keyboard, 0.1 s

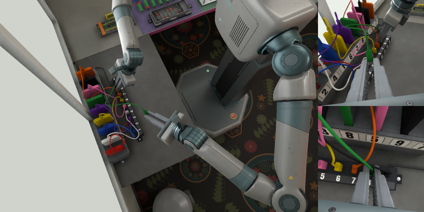R -212 1165 452, -40 90 -18, -41 0 91, 8. L -42 1025 269, -68 55 49, 59 0 81, 11. Base. Camera 1226, 0 96 29, 100 0 0

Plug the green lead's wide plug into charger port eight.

R> z11 L> x11
